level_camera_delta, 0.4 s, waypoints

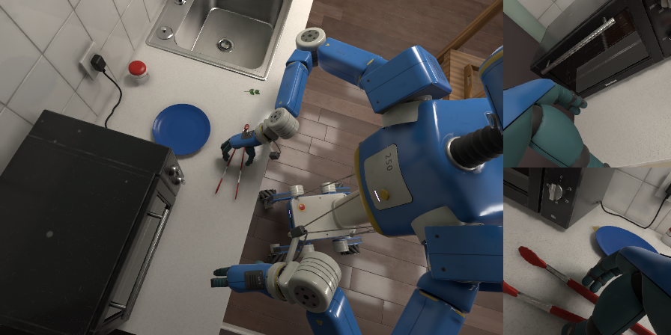R 43 847 313, -9 94 -33, -97 0 26, 58, tips 15 11 124, 21 83 125, 4 83 125. L 50 653 -35, 0 100 0, 99 0 12, 96, tips 15 12 123, 21 -106 124, 4 -106 125. Base. Camera 876, 10 94 32, 99 -11 0

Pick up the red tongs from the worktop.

R500513500500500500501t500499500i500500500m500500500 L500500500 B500500500
